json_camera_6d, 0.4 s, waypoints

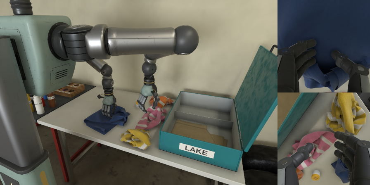R 59 86 970, 2 91 40, -92 18 -36, 45, tips 0 -32 145, 23 31 147, 0 31 147, -23 31 147. L -197 148 1188, 1 91 41, 49 -36 79, 33, tips 0 26 145, 23 -25 147, 0 -25 147, -23 -24 146. Base. Camera 648, -1 -91 -41
{"right": {"position": [0.059, 0.086, 0.970], "rotation": [0.399, 0.364, -0.842, -0.917, 0.179, -0.357], "gripper": 0.045, "thumb": [0.000, -0.032, 0.145], "index": [0.023, 0.031, 0.147], "middle": [0.000, 0.031, 0.147], "ring": [-0.023, 0.031, 0.147]}, "left": {"position": [-0.197, 0.148, 1.188], "rotation": [-0.871, -0.190, 0.453, 0.491, -0.363, 0.792], "gripper": 0.033, "thumb": [0.000, 0.026, 0.145], "index": [0.023, -0.025, 0.147], "middle": [0.000, -0.025, 0.147], "ring": [-0.023, -0.024, 0.146]}, "base": [0.000, 0.000, 0.000]}

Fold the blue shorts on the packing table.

{"right": {"position": [0.059, 0.086, 0.970], "rotation": [0.399, 0.363, -0.842, -0.917, 0.179, -0.357], "gripper": 0.045, "thumb": [0.000, -0.032, 0.144], "index": [0.023, 0.030, 0.147], "middle": [0.000, 0.031, 0.147], "ring": [-0.023, 0.031, 0.147]}, "left": {"position": [-0.183, 0.150, 1.182], "rotation": [-0.872, -0.189, 0.451, 0.489, -0.369, 0.790], "gripper": 0.068, "thumb": [0.000, 0.045, 0.145], "index": [0.023, -0.044, 0.147], "middle": [0.000, -0.043, 0.147], "ring": [-0.023, -0.044, 0.146]}, "base": [0.000, 0.000, 0.000]}
